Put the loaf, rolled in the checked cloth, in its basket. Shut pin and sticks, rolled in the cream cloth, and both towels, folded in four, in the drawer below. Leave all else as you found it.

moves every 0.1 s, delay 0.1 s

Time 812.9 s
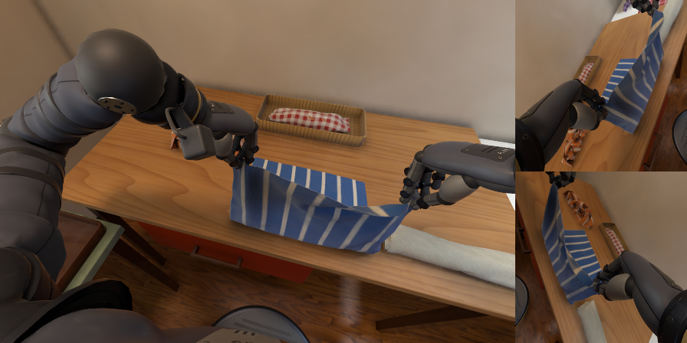C552 R562579291500600500460500592000t515541625i522553626m504551625r488548622l473549609e633573239 L491580310500600500421500439000t517452621i523441626m504445625r488448622l472447609e404570315 E515552

R501516506499502499500 L502516507
R502515511499502499500 L504515512499498501500
R504514515499502500500 L505514517499497501500
R505513518499502500500 L505513521
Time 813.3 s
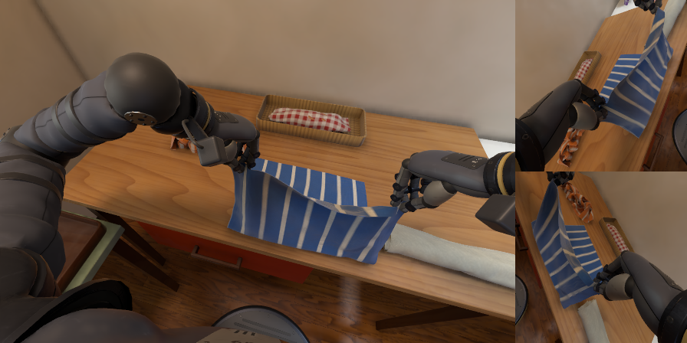C552 R563586294501600498462502593000t515541625i522553626m504551625r488548622l473549609e633576237 L492586314498600499423498437000t517452621i523441626m504445625r488448622l472447609e403574313 E515552

R505513520499502499500 L506513523499498501500
R504513520499502499500 L506513523499498501500
R504513519499503499500 L506513521499498501500
R505513518498503499500 L505513520500497501500
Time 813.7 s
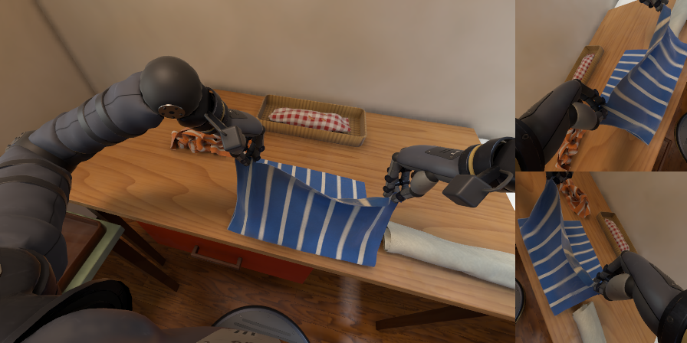C553 R565592303502600496465504594000t515541625i522553626m504551625r488548622l473549609e631579240 L494592323497600497424496435000t517452621i523441626m504445625r488448622l472447609e404577313 E515552

R504514516498502499500 L504514518500497502500
R504515515499502500500 L504515517499498502500
R504515515499503500500 L505515516498498501500
R504515516498503499500 L505515516499497501500
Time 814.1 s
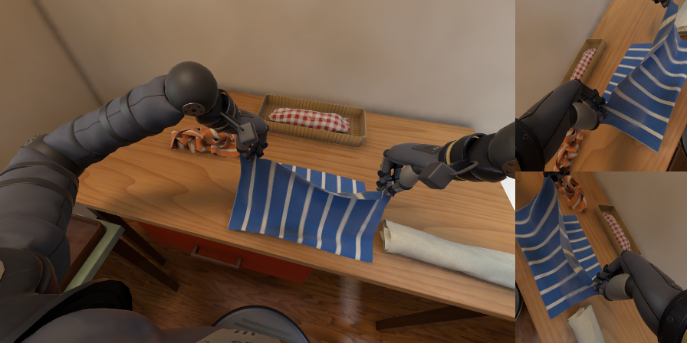C552 R567598309502600493469507595000t515541625i522553626m504551626r488548622l473549609e629582242 L496598331494600495427493432000t517452621i523441626m504445625r488448622l472447609e407580313 E515552

R503515516498502499500 L504515517499497501500
R503515515498502499500 L504516516499497502500
R504516515498503499500 L504516516499497502500
R504516515499503500500 L505515516499498501500
